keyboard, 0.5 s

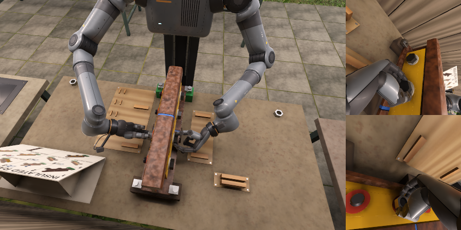R -105 683 305, 99 -1 -17, 8 89 45, 30, tips 16 22 124, 25 68 125, 6 70 125, -13 41 57. L 19 679 284, -99 1 16, 11 -64 76, 30, tips 18 -22 123, 25 -66 125, 6 -69 126, -13 -41 58. Base. Camera 795, 0 86 51, 100 0 0

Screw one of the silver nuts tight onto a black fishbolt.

R> d1 f1 w1 i26 l5 x14 thumb 1 1 0 ring 0 1 -1 L> r1 w1 k27 j4 x15 thumb 0 1 -1 index 0 1 -1 ring 0 -1 -1
